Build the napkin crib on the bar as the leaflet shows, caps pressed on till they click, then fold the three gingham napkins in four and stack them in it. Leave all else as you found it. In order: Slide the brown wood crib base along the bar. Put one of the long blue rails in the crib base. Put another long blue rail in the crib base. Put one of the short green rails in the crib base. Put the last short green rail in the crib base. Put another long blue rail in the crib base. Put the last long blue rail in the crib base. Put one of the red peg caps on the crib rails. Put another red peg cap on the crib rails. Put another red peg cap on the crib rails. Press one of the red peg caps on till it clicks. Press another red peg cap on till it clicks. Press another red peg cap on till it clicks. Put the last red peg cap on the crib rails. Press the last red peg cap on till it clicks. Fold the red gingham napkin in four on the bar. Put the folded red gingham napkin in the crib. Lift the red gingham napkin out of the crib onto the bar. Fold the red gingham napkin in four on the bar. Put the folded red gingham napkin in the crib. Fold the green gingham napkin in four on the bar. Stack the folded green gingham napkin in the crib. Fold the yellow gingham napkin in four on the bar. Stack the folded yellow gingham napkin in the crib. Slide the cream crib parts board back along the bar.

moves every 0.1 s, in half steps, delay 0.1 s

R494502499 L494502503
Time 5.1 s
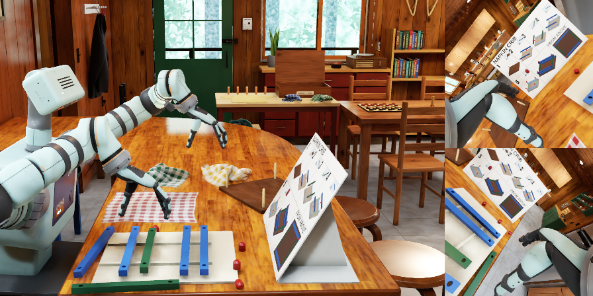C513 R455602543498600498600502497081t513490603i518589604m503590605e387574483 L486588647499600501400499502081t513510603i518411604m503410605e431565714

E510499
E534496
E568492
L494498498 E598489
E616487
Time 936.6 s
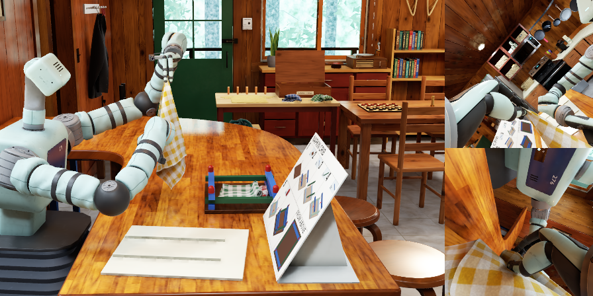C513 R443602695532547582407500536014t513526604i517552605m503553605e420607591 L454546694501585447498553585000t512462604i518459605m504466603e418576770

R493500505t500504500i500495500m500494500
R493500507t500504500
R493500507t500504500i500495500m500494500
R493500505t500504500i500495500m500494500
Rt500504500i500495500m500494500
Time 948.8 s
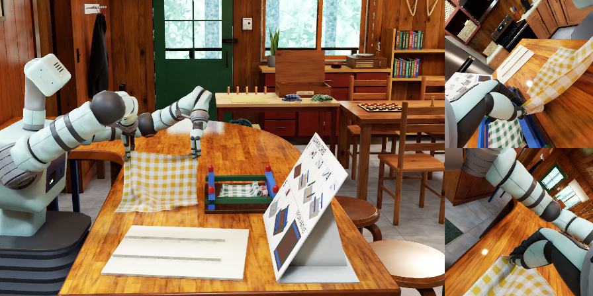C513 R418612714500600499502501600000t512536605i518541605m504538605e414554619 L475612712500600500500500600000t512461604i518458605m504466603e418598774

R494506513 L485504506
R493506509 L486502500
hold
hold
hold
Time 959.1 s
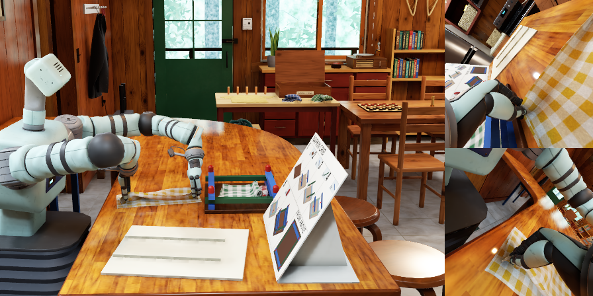C513 R419639683500600500486500599000t512536605i518541605m504538605e417576590 L476640691509600501486501599000t512461604i518458605m504466602e420596772

R491504495
R489504493 L493500495
R487504492
R489504495 L493500495
R490504497
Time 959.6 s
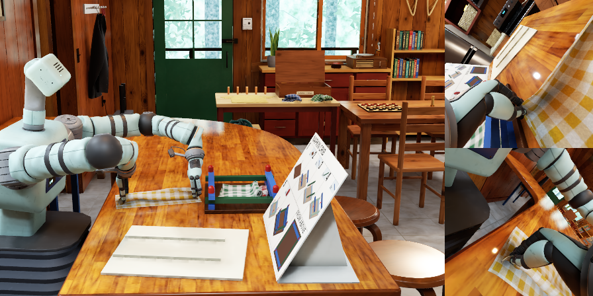C513 R418640681500600500486500599000t512536605i518541605m504538605e416576589 L476640691509600501486501599000t512461604i518458605m504466602e420596772

R490504497
hold
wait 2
R494502501 L491500495i496520489
R494502499t503523489i498487493m501495496 Lt504481490i497516492m500501499
Rt502504497i500501499m500509500 L491500493t502499498i499502498m499489502
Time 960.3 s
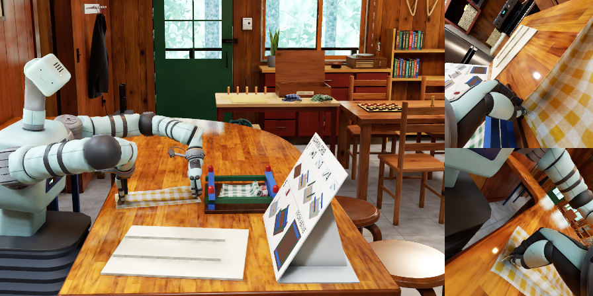C513 R417640680500600500486500599000t512536605i518541605m504538605e416576587 L476640691509600501486501599000t512461604i519458605m504466602e420596771

R494502497t501488500i501516501m499515500 L491500491t501515501i499487500m499479503
R494502497t501482500i500519500m499520500 Lt501519501i499484500m499477503
R494502497t501479500i499519499m499517499 L491500493t502524502i499483500m500482503
R494504497t500488500i499509500m500510500 L491498493t501514501m501491501
R494504497t500496500i499503500m500503500 L493498493t500505500i500496500m501496500
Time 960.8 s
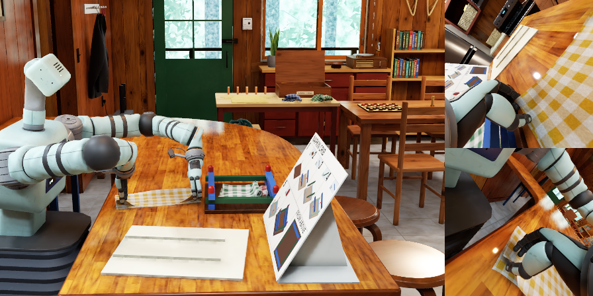C513 R417640679500600500486500599028t513519604i518560605m503559605e415576586 L476640689509600501486500599025t513480604i518442605m502443605e420596771

R494502497i500499500 L493500493t500499500
R494502497i500499500 L491500493i500501500
R496502498 L489500491
R496502498
R494502497 L491500493
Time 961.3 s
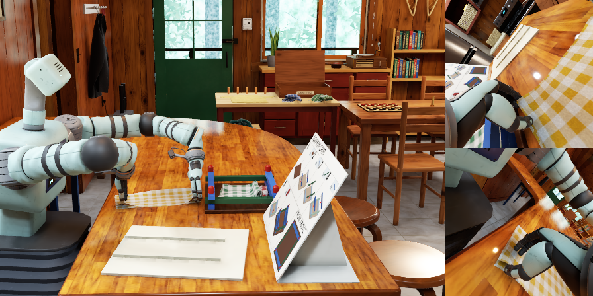C513 R418640678500600500486500599030t513518604i518561605m504561605e415576585 L476640688509600501486500599028t513481604i518440605m503440605e421596770

L491498493
hold
R494504501 L491500495
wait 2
R496502501
hold
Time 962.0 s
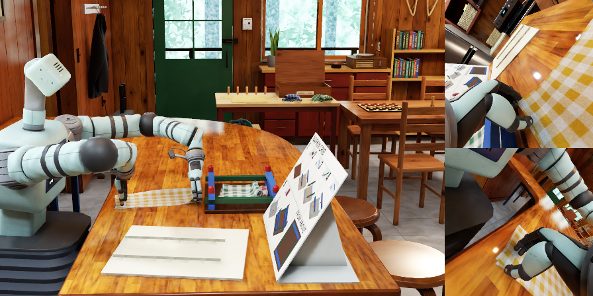C513 R418640677500600500486500599030t513518604i518561605m504561605e414576584 L476640688509600501486500599028t513481604i518440605m503440605e421596769

hold
hold
Rt500494500i500506500m500506500 Lt500506500i500494500m500494500
R494500503t500488500i500511500m500512500 Lt500512500i500489500m500489500
R494496503i500511500 L491498495t500513500i500488500m500488500
R494496501m500507500 L489498493
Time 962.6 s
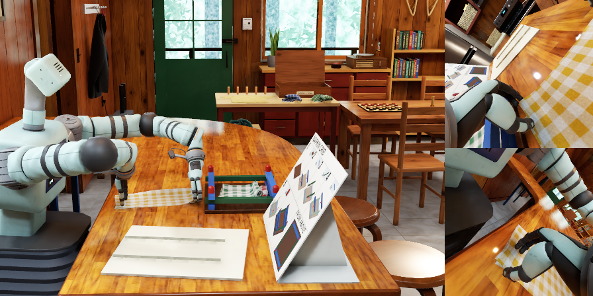C513 R418640677500600500486500599045t513511604i518568605m504568605e414576584 L476640688509600501486500599042t513488604i518433605m503433606e421596769

R494496501 L489498493
R494496501 L491498493
R494496503 L491498493
R496498503
R496498503 L491500495
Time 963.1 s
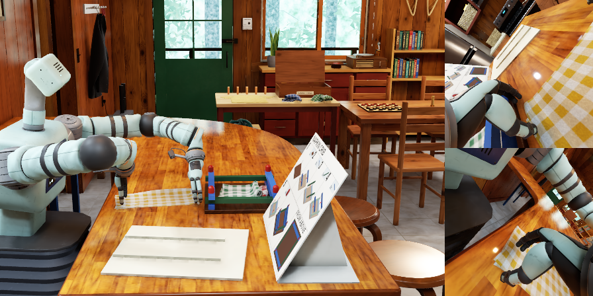C513 R418638677500600500486500599054t513506604i518573605m503573605e414575584 L476640687509600501486500599054t513494604i518427605m503427605e421596768

R494498501 L491500495
R494498501
L489498495
hold
hold
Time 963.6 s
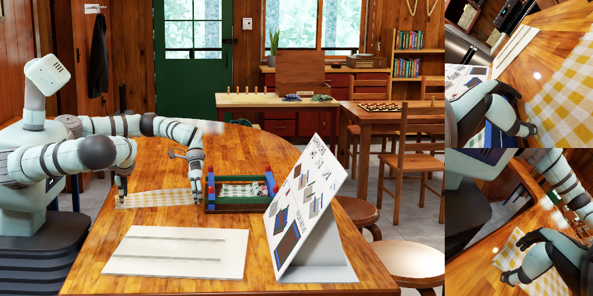C513 R418637677500600500486500599054t513506604i518573605m503573605e414575584 L476640686509600501486500599054t513494604i518427605m503427605e421596768

hold
R494490503e508512503 L490486497
R496478503500502500500 L488472497
R498472502500506500500 L486460498500500500500
R500472500500510500500 L482456502500496500500
R502482500500514500500 L479468505500490502500
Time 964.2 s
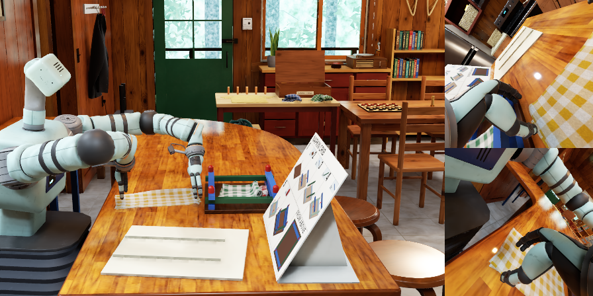C513 R418633677500600500488500599054t513506604i518573605m503573605e412571583 L476635686508600501485501599054t513494604i518427605m503427605e421593768

R504492501500516500500 L478486511500484502500
R506498501500516500500 L478494513500482502500
R506498501500516502500 L478494513499482504500
R506498499498518502500 L478494513499482504500
R504498499498518500500 L478494513500480502500
